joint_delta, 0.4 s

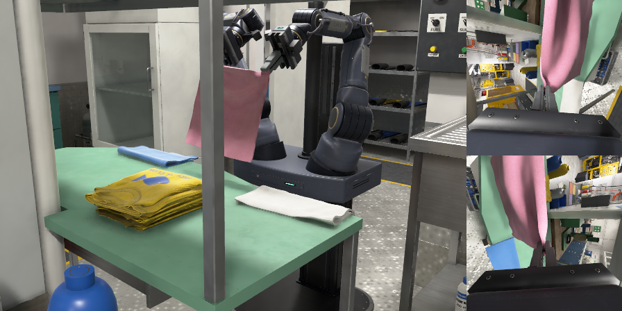R joints -85 -10 -25 116 -67 69 -17, 385 -96 1162, 83 -1 -56, 56 0 83, 4. L joints 46 -47 54 117 19 39 -93, 386 120 1163, 83 0 -56, -56 1 -83, 3. Torso joints 435. Base. Camera 1400 915 1267, -72 -65 -26, -67 74 0

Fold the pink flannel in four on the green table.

R503504494498502493496496 L508504506498500497500498 B446500502
